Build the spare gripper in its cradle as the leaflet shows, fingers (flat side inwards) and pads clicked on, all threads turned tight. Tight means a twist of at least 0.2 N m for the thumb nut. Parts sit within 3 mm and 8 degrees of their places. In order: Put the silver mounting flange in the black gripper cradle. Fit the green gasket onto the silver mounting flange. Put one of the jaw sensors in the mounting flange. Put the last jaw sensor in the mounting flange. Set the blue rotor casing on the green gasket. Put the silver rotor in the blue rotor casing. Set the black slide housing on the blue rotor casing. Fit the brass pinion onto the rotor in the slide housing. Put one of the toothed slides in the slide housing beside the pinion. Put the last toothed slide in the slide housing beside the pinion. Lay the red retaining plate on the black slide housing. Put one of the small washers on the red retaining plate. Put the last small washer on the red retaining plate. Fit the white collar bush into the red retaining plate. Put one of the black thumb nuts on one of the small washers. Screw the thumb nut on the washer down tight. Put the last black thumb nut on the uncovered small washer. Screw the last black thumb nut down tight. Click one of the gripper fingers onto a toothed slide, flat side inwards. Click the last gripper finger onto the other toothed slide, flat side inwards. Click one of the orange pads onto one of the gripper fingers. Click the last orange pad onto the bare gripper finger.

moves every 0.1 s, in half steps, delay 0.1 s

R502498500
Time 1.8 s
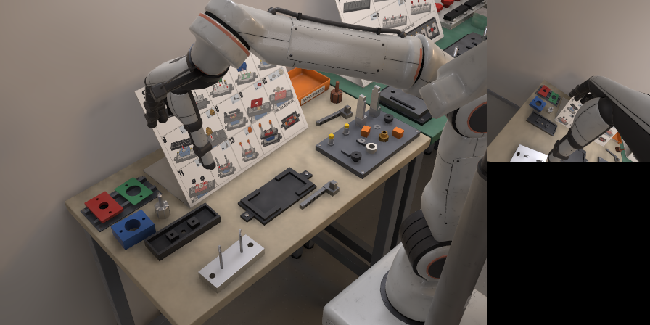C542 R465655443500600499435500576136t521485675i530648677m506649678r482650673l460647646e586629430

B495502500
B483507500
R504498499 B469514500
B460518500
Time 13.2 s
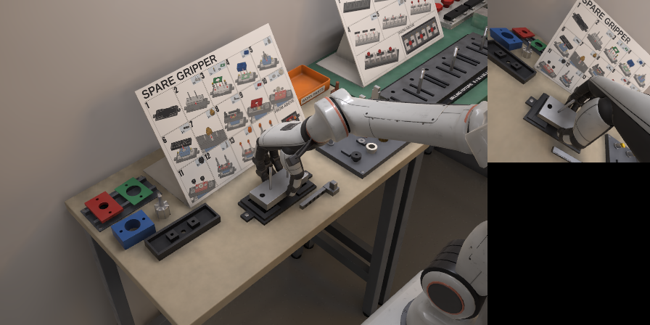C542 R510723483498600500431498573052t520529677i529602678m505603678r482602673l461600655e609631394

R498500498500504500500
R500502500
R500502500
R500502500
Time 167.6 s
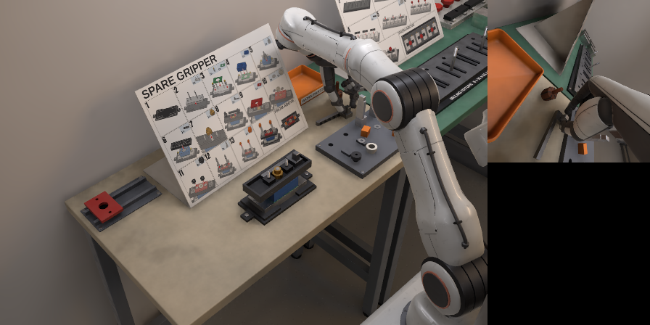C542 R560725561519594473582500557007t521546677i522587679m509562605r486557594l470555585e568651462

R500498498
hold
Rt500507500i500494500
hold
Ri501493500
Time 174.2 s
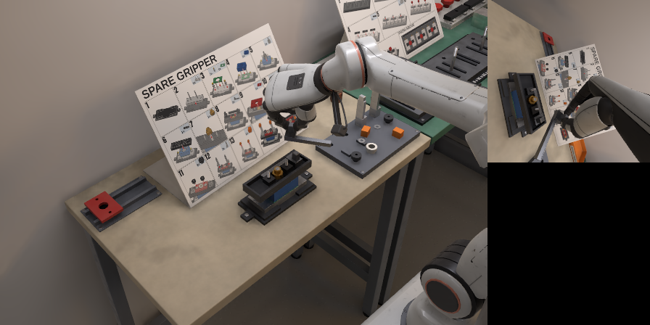C542 R517691496507589545403497522000t521553676i523580678m509564589r486561579l469559573e612633387

R480496466498462502500
R480498466498462500500
R479498463498462500500
R480496466500462500500
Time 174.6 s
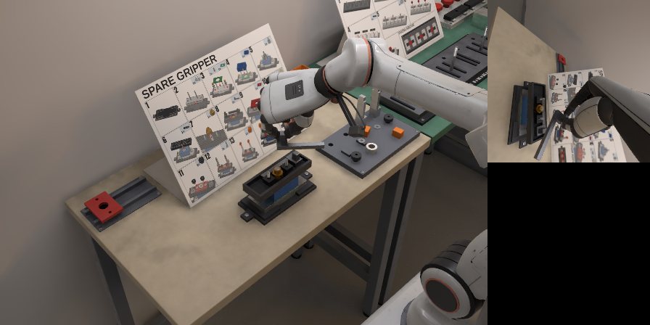C542 R512691488495589546400497494000t521553676i523580678m509564589r486561579l469559573e612634385

R480496467500462500500
R480496467498462500500
R480496467498462500500
R478496467498462500500
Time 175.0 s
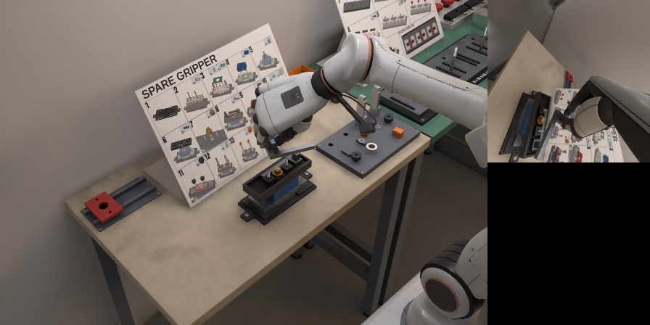C542 R506690481482588544406498466000t521553676i523580678m509564589r486561579l469559573e610633387

R480498467498464500500
R482502470498466500500
R483516474498470500500
R485534481498476500500
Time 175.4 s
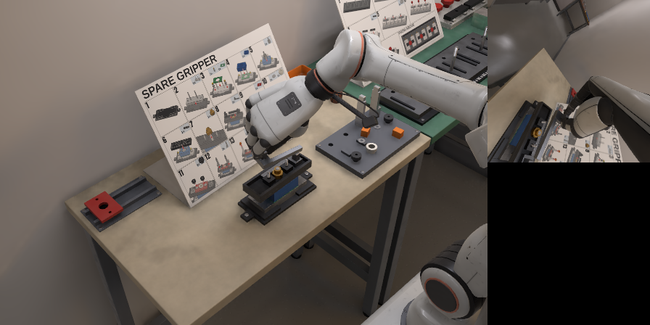C542 R501691473471587539418499442000t521553676i523580678m509564589r486561579l469559573e608632390

R492544488498484500500
R497540495
R502530498
R502520498
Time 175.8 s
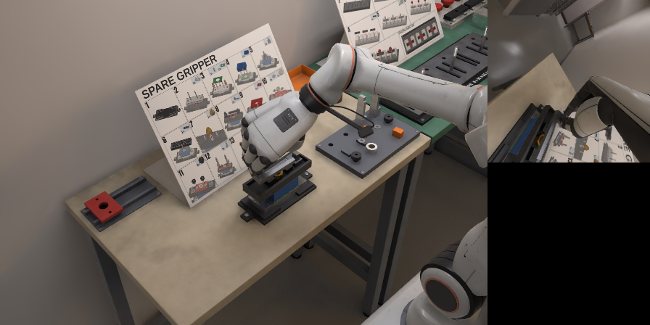C542 R499700471468588536424499435000t521553676i523580678m509564589r486561579l469559573e606631393

R502510500
hold
hold
hold
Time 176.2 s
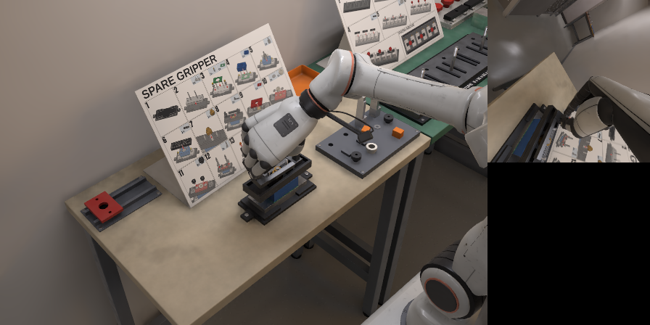C542 R499702471468588536424499435000t521553676i523580678m509564589r486561579l469559573e605631394

hold
hold
R502498502
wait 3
R502498498500498500500
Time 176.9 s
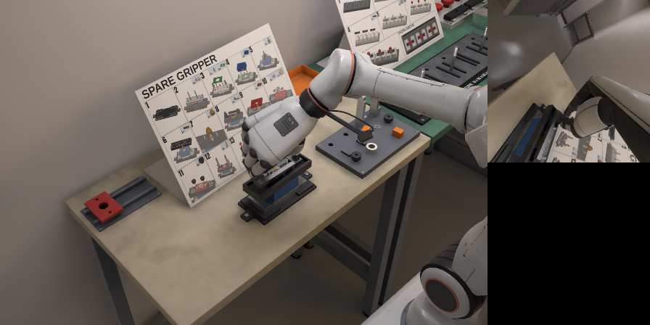C542 R499702471468588536424499435000t521553676i523580678m509564589r486561579l469559573e605631394

R502502498
R502504498502496500500
R502504498
R502502498500496500500
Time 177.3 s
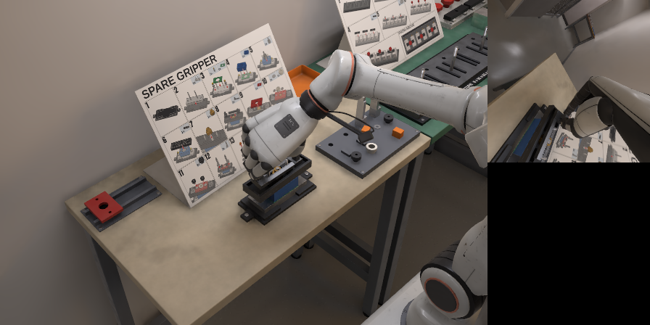C542 R500703471467587536426499433000t521553676i523580678m509564589r486561579l469559573e605631394

R502504498
R502504500
R502504500
R502502500500502500500
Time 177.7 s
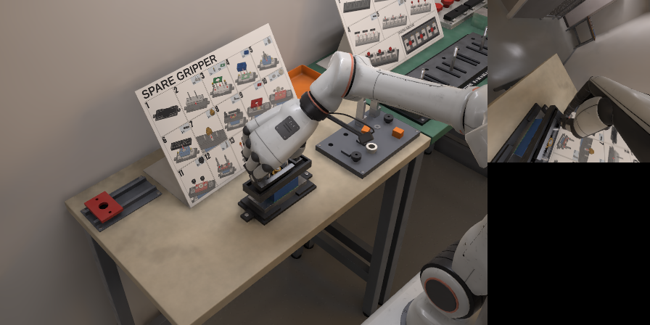C542 R500704471466587535426499432000t521553676i523580678m509564589r486561579l469559573e605630394

R502502498
R503500496500502498500
R503502496500504498500
R500502498499502496500
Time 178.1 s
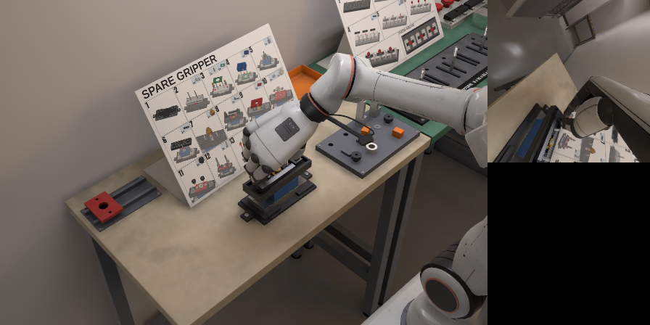C542 R500705471468588536425499434000t521553676i523580678m509564589r486561579l469559573e605631394

R498502502494500491500
R495504505491500486500
R493506507489500486500
R495506507488500487500
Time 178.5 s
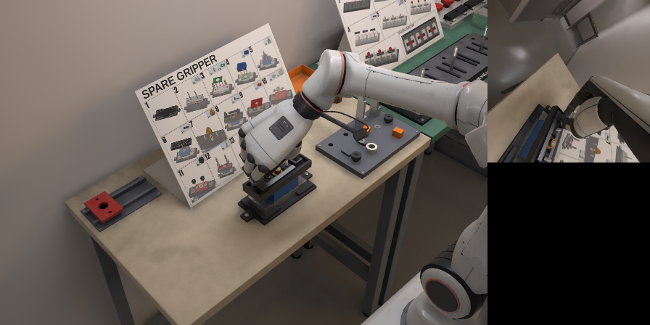C542 R499706471475592531425502434000t521553676i523580678m509564589r486561579l469559573e603630397

R496504507489500492500
R499504504495500495500
R500504502
Rt504524491
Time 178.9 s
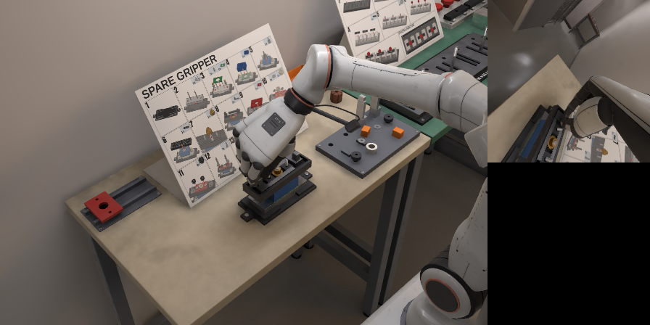C542 R499708472480595526425502434000t521553676i523580678m509564589r486561579l469559573e598629403

R502502498
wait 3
R502498500
hold
hold
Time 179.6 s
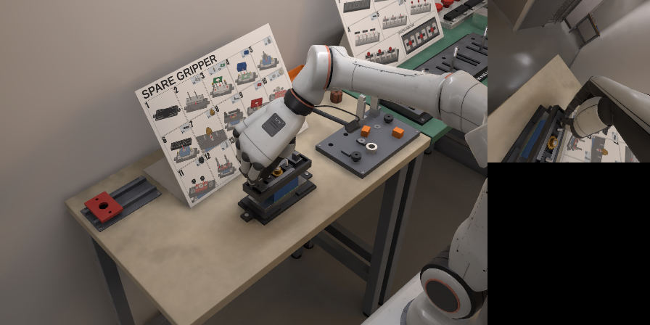C542 R499708472480594526425502434000t521553676i523580678m509564589r486561579l469559573e598629403

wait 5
Rt503518494i503482493
Rt501505499i501495499
Rt500499500i500501500
Rt500499500i500501500r501500500l499500500
Rt500499499i500502499
Rt500498500i500502500
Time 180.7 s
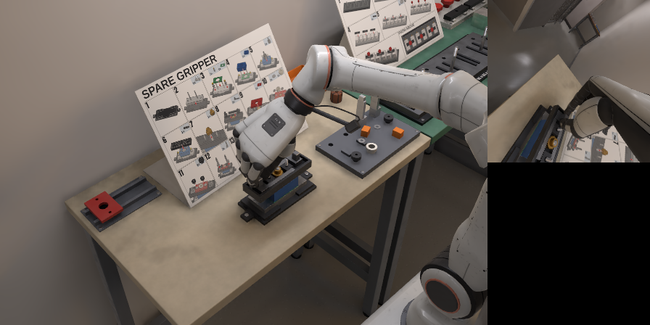C542 R499708472480594526425502434000t521551677i523581679m509564589r486561579l469559573e598629403

Rt500497500i499503500
Rt500496500i499503500r499500500l501500500
Ri499502500
Rt500496500i500501500
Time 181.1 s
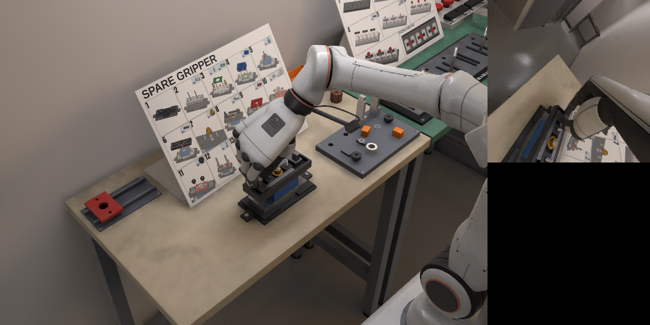C542 R499708472480594526425502434002t521550676i522584678m509564589r486561579l468559572e598629403

Rt500495501
hold
R502496500t500495501
R502486500t500495501
R502476502
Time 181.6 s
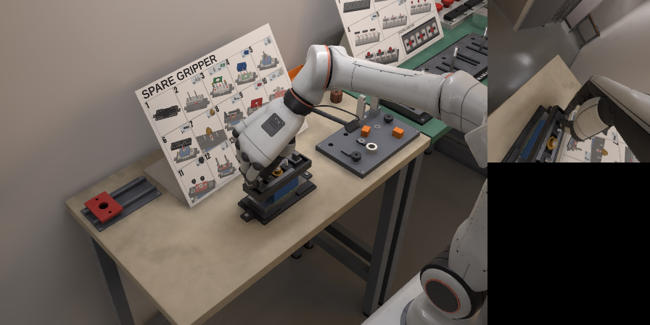C542 R499707471480594526425502434004t522549676i522585678m509564589r486561579l468559572e598629403

R502472500t500496501
R502476500t500500501m500498504r500499502l501498503
R502486500t500502500m500499506r500495505l501499504
Rt500503500m500499511r500497509l501498508
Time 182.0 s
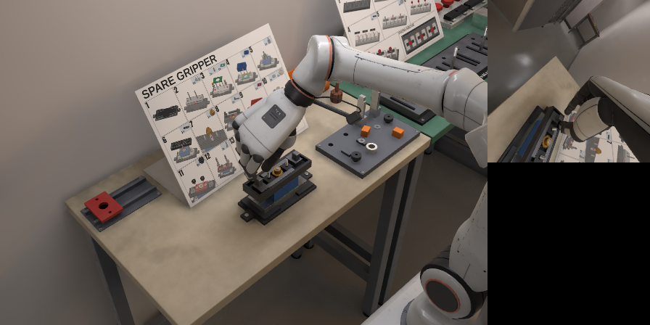C542 R499702472480594526425502434008t521545677i522585678m509563591r486560581l468558574e599629402

Rm500500509r500499505l501499505
Rm499501506r500500503l500500504
R498498500t500497500i500503500m499500503r500500503l501500502
R486496499t500491500i499509500m500500503l501500502
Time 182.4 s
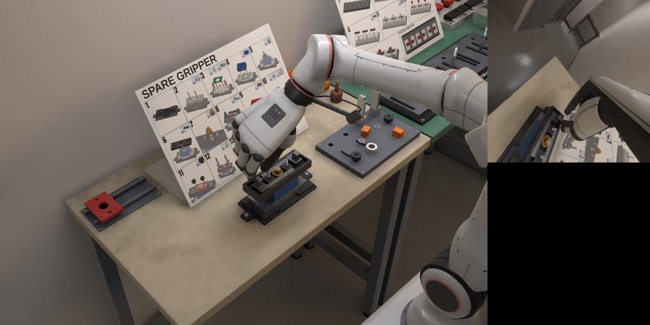C542 R499702472480595526425502434005t522547677i522586678m509563601r486557588l469557580e599629403

R472496498500498502500t500486500i499514500m500500503r500500503l501500502
R456494495t500483500i499517500m500500502r500500503l500500502
R440492494502500502500t500482500i500518500m500499502r500500503l500499502
R422490495t500487500i500513500
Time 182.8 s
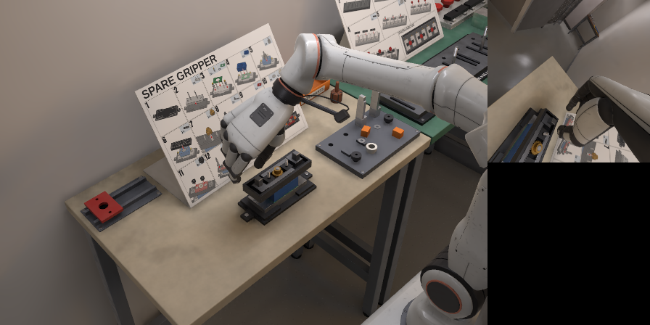C542 R491701471479594526426502433029t521531677i522602678m509562605r486557592l469557583e596629406

R407490494501500504500l501499501
R403490495503498507500r500500501
R403490495
R403490495503498507500
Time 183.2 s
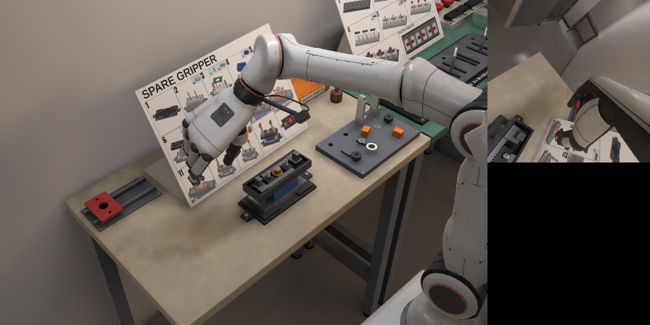C542 R471699470479594527426502433044t522521677i522612678m509562606r486557594l470556585e587629414

R401492495
R403492497503500507500
R400494499502500509500
R402494501502498509500
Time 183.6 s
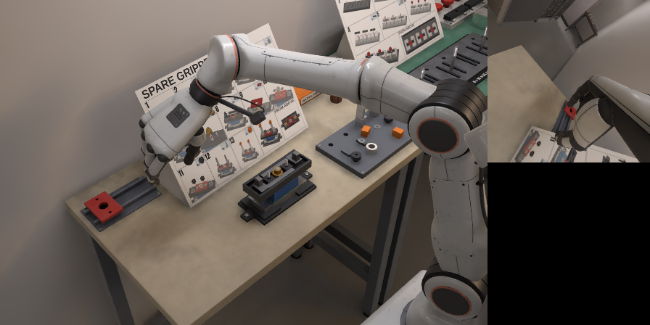C542 R449698470477593528426502433044t522521677i522612678m509562606r486557594l470555585e573632422

R402496501
R402498501503498507500
R402498503502500509500
R404502503502500509500
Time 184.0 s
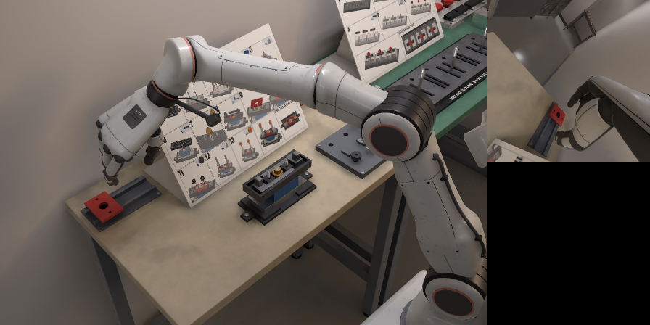C542 R427697470475593528427501432044t522521677i522612678m509562606r486557594l470555585e557639429

R410512502
R430538502503498507500
R456562504
R479570502
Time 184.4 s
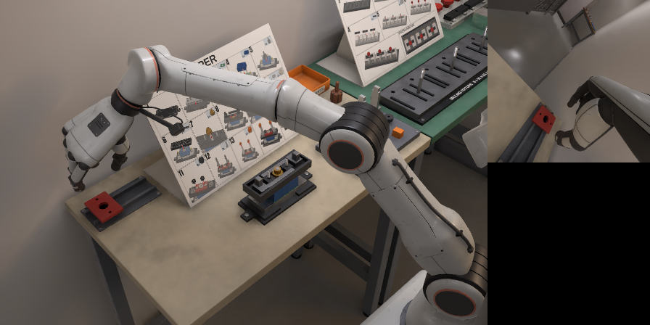C542 R410701471473592529427500432044t522521677i522612678m509562606r486557594l470555585e541650434

R496564499
R504552501
R504540501
R504526501
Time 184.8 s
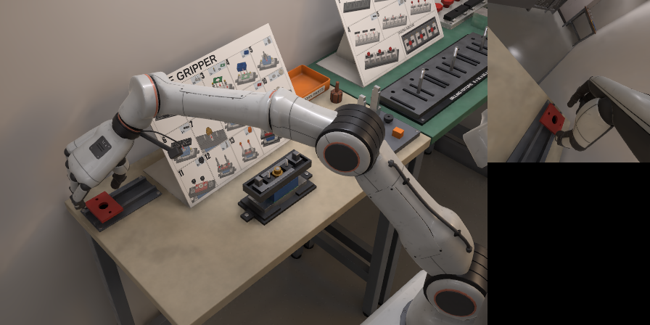C542 R407717471472591530427500432044t522521677i522612678m509562606r486557594l470555585e539652434

R502516500
hold
hold
hold
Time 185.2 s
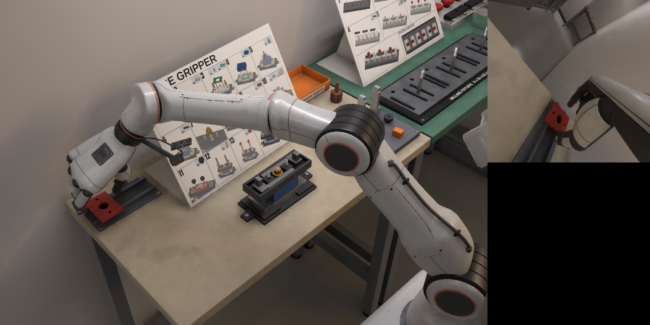C542 R407720471471591530427499432044t522521677i522612678m509562606r486557594l470555585e539652435

R504498499
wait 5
R504496501
hold
hold
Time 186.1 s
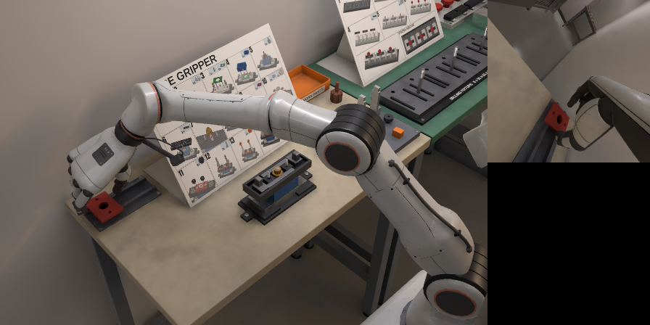C542 R407720471471591530427499432044t522521677i522612678m509562606r486557594l470555585e540652434

R502498498
hold
R502502500
R504508503500502500500
R505516503
R504518501
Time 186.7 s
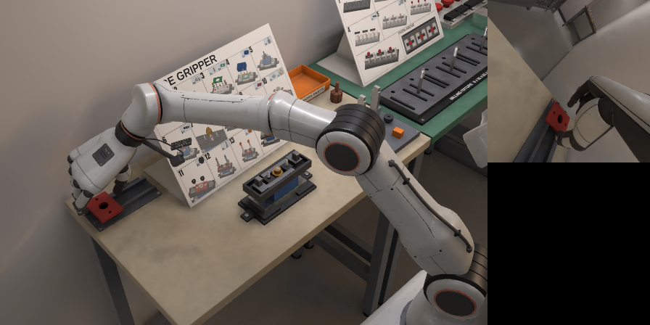C542 R407721471472591530427499432044t522521677i522612678m509562606r486557594l470555585e540652434

R504518501
R502514500
R502510498
R502506498
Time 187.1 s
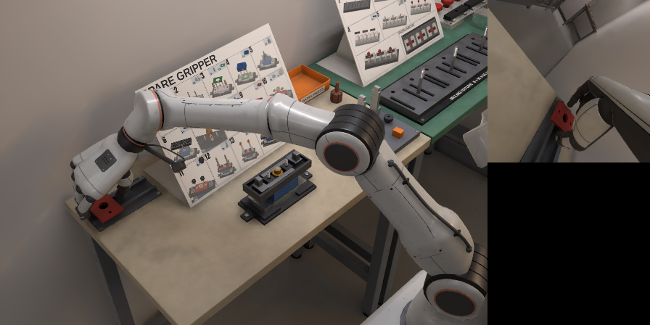C542 R408725471472591530426499432044t522521677i522612678m509562606r486557594l470555585e539652435

hold
hold
R504498501t500503500i500499500
Rt500507500i500495500
hold
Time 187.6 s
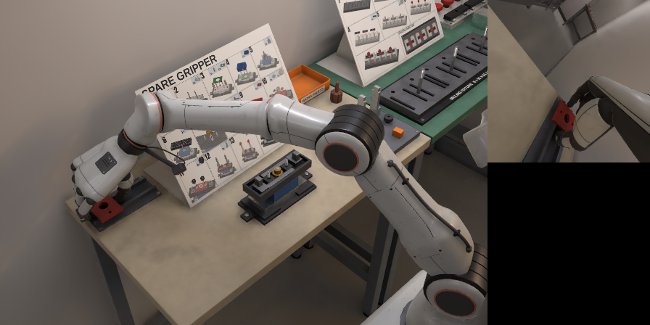C542 R408727471472591530426499432044t522521677i522612678m509562606r486557594l470555585e539652435

Rt500506500i500495500
Rt500505500i500495500
Rt500505500i500495500
Rt500501500i500499500
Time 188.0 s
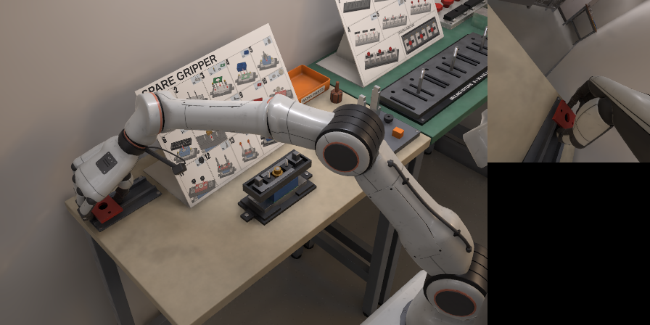C542 R408727471472591530426499432034t522528677i522606678m509561606r486557594l470555585e539652435

Rt500505499i500495499m500500498r500500499l500500499
Rt501510498i501490498m500499495r500500496l500500496
Rt501513497i501487497l501500496
Ri501488498m500500495r500500496l501501496
Rt500514498i501487498m500500495r500500496l501501496
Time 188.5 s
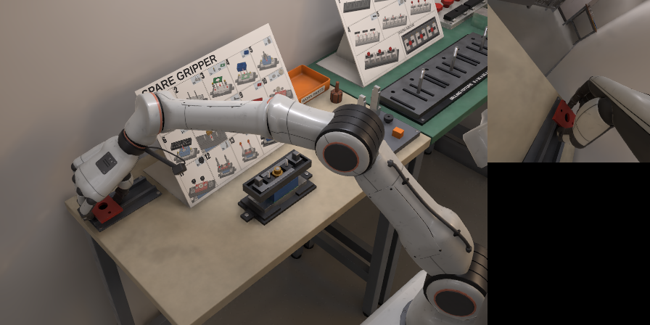C542 R408727471472591530426499432031t522530677i522604678m509561602r486557590l470556581e539652435

Rr500500496
Rm500500496r500501496l500501497
Rm500500496r500501496l500501497
hold
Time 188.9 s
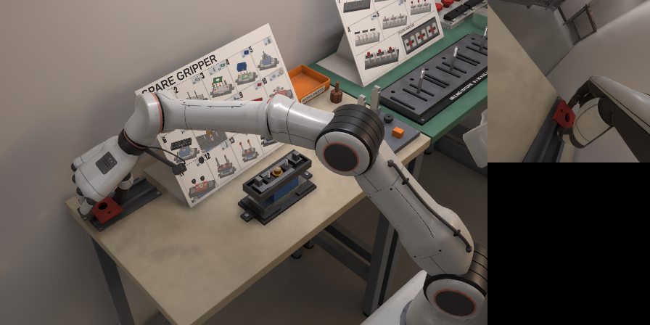C542 R408727471472591530426499432031t521530677i521604678m509561596r486557586l470557577e539652435

R502492500m500500496r499501496l500501497
R502486500
R502478500m500501497r499501497l500501498
R502468498m500502498r500502498l500501498
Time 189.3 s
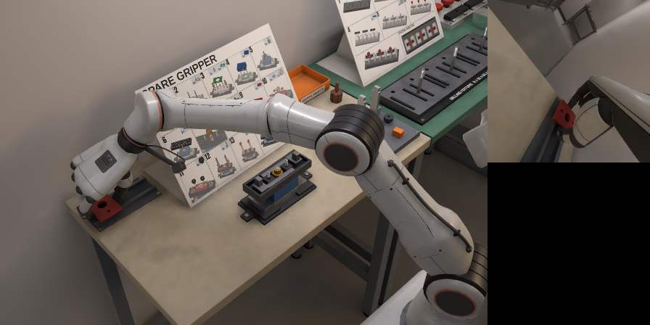C542 R408725472472591530426499432031t521530677i521604678m509561591r486558581l469558573e539652435

R504460499
R504454499
R502456500m500501499r499502499
R502462500
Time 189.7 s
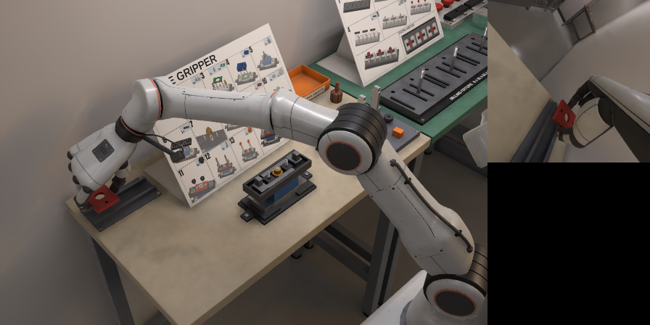C542 R408717471471591530427499432032t521530677i521604678m509563589r486560579l469559572e540651434

R502476498
R502486498
hold
R504498501
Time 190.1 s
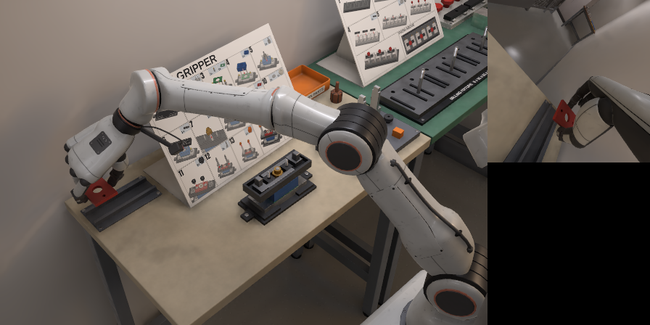C542 R408713471472591530427499432032t521530677i521604678m509564589r485561579l469559572e540651434

hold
R513496498502504500500
R523494496502508500500
R540490492500512502500
R559486489500518502500
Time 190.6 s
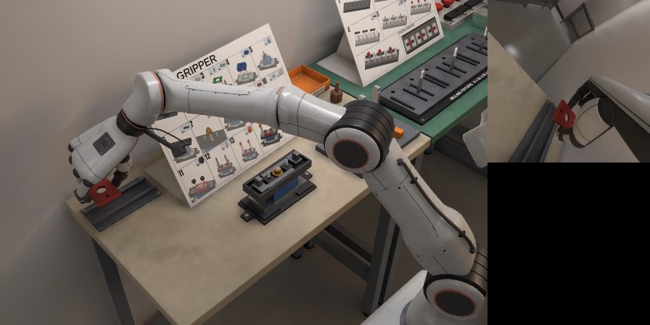C542 R410713471473591531425500434032t521530677i521604678m509564589r485561579l469559572e543649433

R576484487500524500500
R591482481500530498500
R600480481500532498500
R604480482500532500500
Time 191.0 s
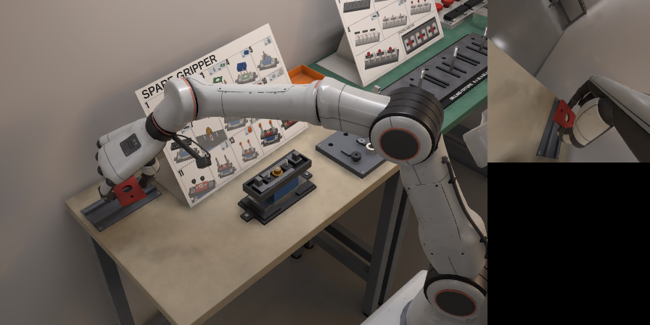C542 R426711468478591535414499449032t521530677i521604678m509564589r485561579l469559572e559637425

R605480482500534498500
R604480480500534498500
R601480483500534498500
R602480490501536496500
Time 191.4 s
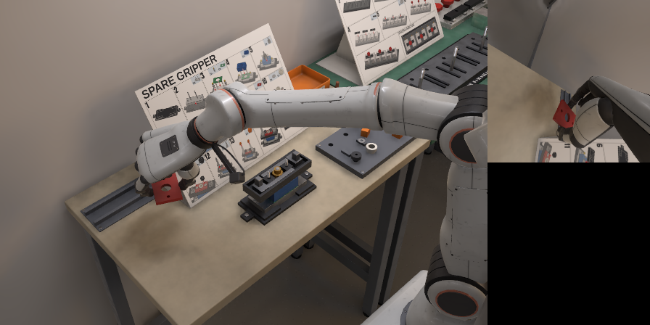C542 R451707464487591540403497475032t521530677i521604678m509564589r485561579l469559572e581630414

R597478495501536496500
R590478499501538496500
R584478507501538496500
R579478514501538496500
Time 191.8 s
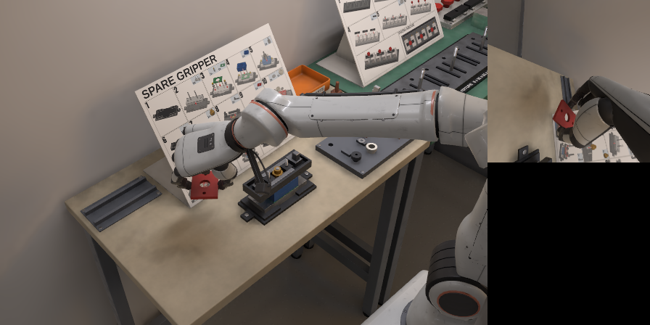C542 R472703463498591541400497502032t521530677i521604678m509564589r485561579l469559572e600629406

R572478518501538496500
R565480523501538496500
R560478528501538496500
R557478534501540496500
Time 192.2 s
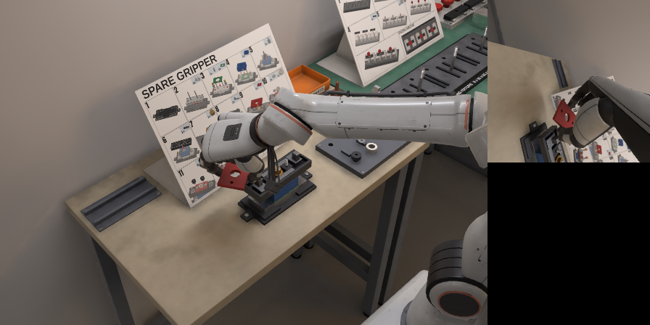C542 R488699467509592539405497530032t521530677i521604678m509564589r485561579l469559572e611631402

R551478539501540496500
R549480540503538496500
R548480538503538496500
R546478536502536498500
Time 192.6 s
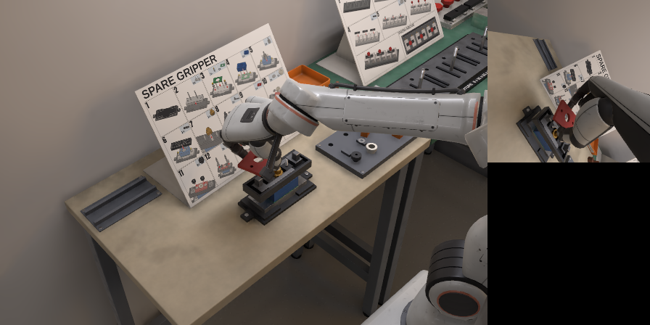C542 R500695474521592534417498556032t521530677i521604678m509564589r485561579l469559572e613631401

R540492532500532498500
R535514529501528496500
R524532521501518496500
R512540511502508498500
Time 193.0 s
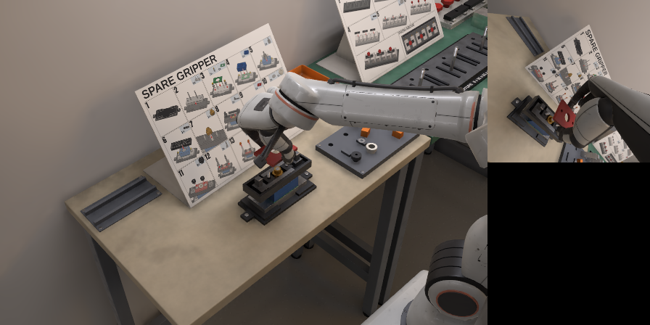C542 R509696480528592528431498573032t521530677i521604678m509564589r485561579l469559572e612631401

R503536505502504498500
R502524502
R500512500
R502504500
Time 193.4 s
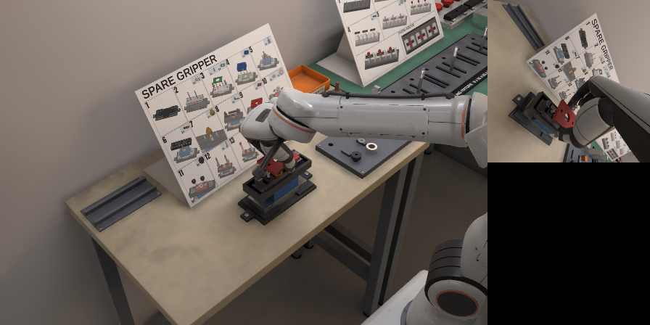C542 R509703481529591528433498574032t521530677i521604678m509564589r485561579l469559572e610630401

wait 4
R500498500
hold
R500500502
hold
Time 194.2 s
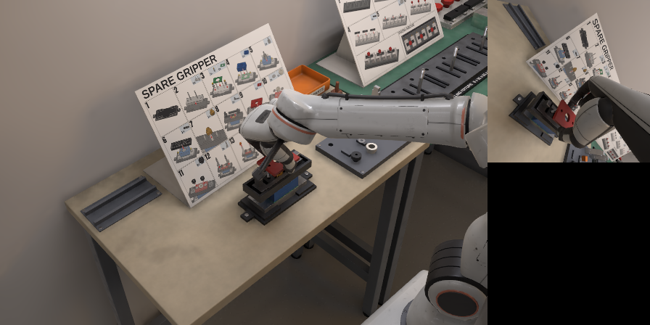C542 R509704481529591529433498574032t521530677i521604678m509564589r485561579l469559572e610630402

hold
hold
R502502500
R502506500
R502508500
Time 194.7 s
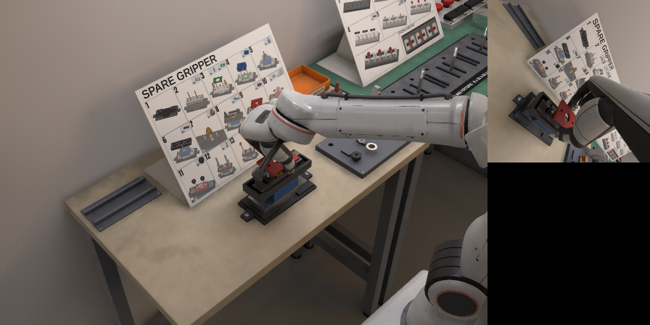C542 R509704481529591529433498574032t521530677i521604678m509564589r485561579l469559572e610630402

R502508502498500500500
R500508502
R500506500
R502504498
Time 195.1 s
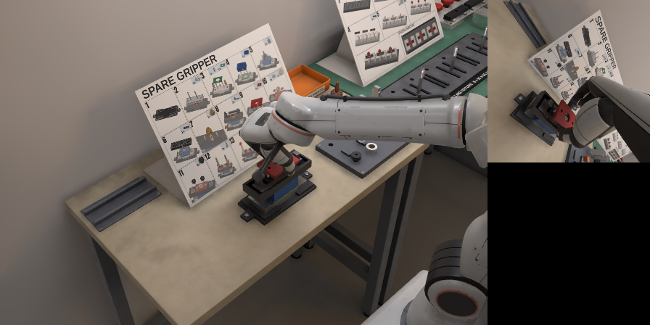C542 R509706482530591528433499574032t521530677i521604678m509564589r485561579l469559572e609630402

R502504500
R500504500
R500504500
R502506500
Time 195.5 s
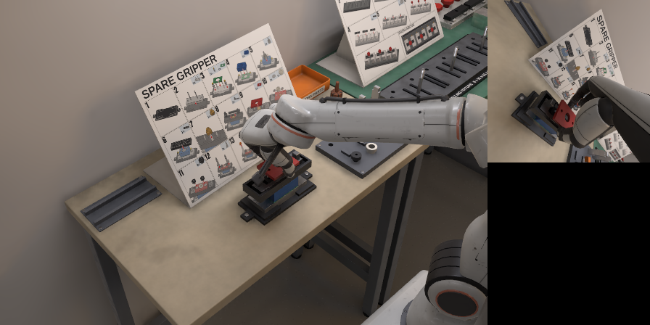C542 R509707481530591528433499574032t521530677i521604678m509564589r485561579l469559572e609630402

R502506500
R502508500
R502508500
R502510500
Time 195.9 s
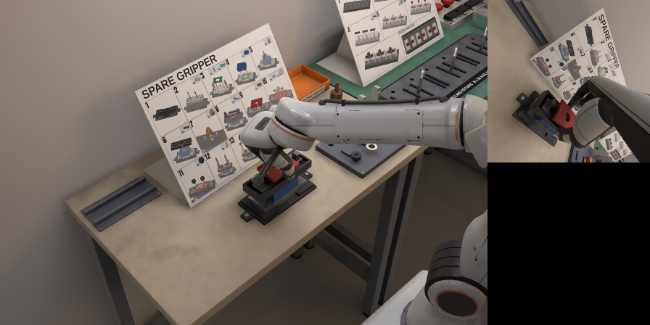C542 R509709481530591528433499574032t521530677i521604678m509564589r485561579l469559572e609630402

R502510500
R500508500
R500506500
R502506500
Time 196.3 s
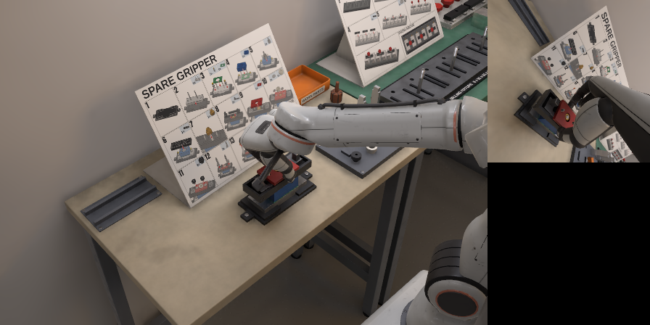C542 R509711481530591528433499574032t521530677i521604678m509564589r485561579l469559572e608630402

R502502502
R502502500
R502502500
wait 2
Rt501507499i501493499
Rt500501500i500499500
Rt500499500i500501500
Rt500498500i500501500
